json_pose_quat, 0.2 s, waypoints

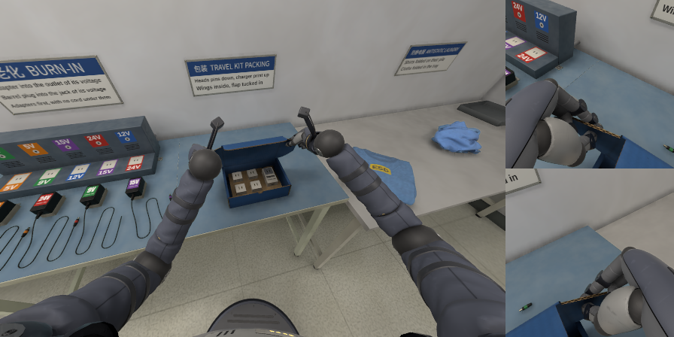R 658 -122 190, 40 59 -71, 83 -55 1, 0, tips 10 42 122, 17 52 125, 6 44 65, -10 41 57, -21 40 52. L 581 152 190, 65 -28 -71, -41 -91 -1, 0, tips 11 -45 121, 22 -51 125, 7 -44 68, -10 -40 60, -21 -40 54. Head 1 46. Camera 131 2 587, 70 2 -72, 3 -100 0
{"right": {"position": [0.658, -0.122, 0.190], "rotation": [0.177, -0.813, -0.439, -0.339], "gripper": 0.000, "thumb": [0.010, 0.042, 0.122], "index": [0.017, 0.052, 0.125], "middle": [0.006, 0.044, 0.065], "ring": [-0.010, 0.041, 0.057], "little": [-0.021, 0.040, 0.052]}, "left": {"position": [0.581, 0.152, 0.190], "rotation": [0.077, 0.903, -0.193, 0.375], "gripper": 0.000, "thumb": [0.011, -0.045, 0.121], "index": [0.022, -0.051, 0.125], "middle": [0.007, -0.044, 0.068], "ring": [-0.010, -0.040, 0.060], "little": [-0.021, -0.040, 0.054]}, "head": [0.025, 0.801]}

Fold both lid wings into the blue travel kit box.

{"right": {"position": [0.627, -0.093, 0.180], "rotation": [0.156, -0.839, -0.382, -0.356], "thumb": [0.021, 0.050, 0.119], "index": [0.020, 0.036, 0.118], "middle": [0.006, 0.044, 0.063], "little": [-0.021, 0.041, 0.051]}, "left": {"position": [0.562, 0.111, 0.180], "rotation": [0.051, 0.911, -0.136, 0.387], "gripper": 0.001, "thumb": [0.021, -0.050, 0.119], "index": [0.020, -0.036, 0.117], "middle": [0.007, -0.044, 0.065], "ring": [-0.010, -0.041, 0.057], "little": [-0.021, -0.041, 0.051]}, "head": [0.020, 0.800]}
